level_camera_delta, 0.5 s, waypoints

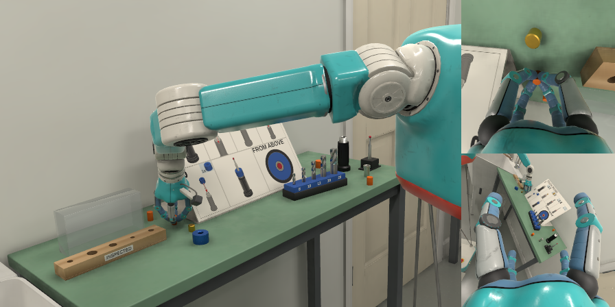R 675 184 1310, -98 17 -6, -4 14 99, 126, tips 0 -73 123, 72 0 123, 0 72 123, -72 0 123. L -165 470 1194, -8 93 35, -3 35 -94, 7, tips 0 9 122, 11 0 123, 0 -12 123, -9 0 123. Base. Camera 493, -1 26 97, 100 6 0

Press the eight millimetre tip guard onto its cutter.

R500500500 L508469486499501499493t500477483i466500470m500534471r533500472 B500500500
